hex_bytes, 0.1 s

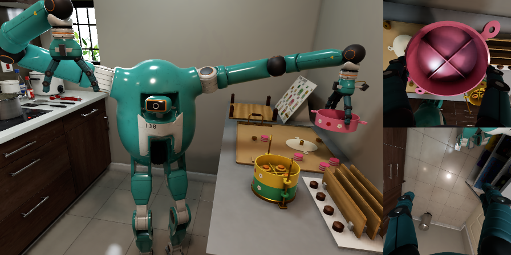R -381 162 751, 0 100 0, 97 0 24, 126, tips 0 -75 146, 12 74 147, -12 74 147. L 595 279 899, 0 100 0, -13 0 -99, 126, tips 0 82 141, 12 -80 143, -12 -80 143. Base. Camera 519, 1 36 93, 100 -3 0

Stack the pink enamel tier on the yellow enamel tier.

80080080080080080000080080080080080080080080080080080080080080080000080080080080080080080080080081B7F577B
